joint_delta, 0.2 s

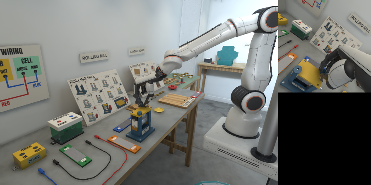R joints -39 -6 126 -47 34 50, 493 287 163, 5 3 -100, 99 16 5, 8, tips 20 53 175, 36 79 177, 5 86 178, -14 61 79, -31 59 72. Torso joints 498. Base. Camera -59 928 527, 63 -70 -33, -74 -67 0

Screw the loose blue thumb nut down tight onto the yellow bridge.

R449535462373653681493t511540481i493482492m502474487r500500500l501500501 B500500500
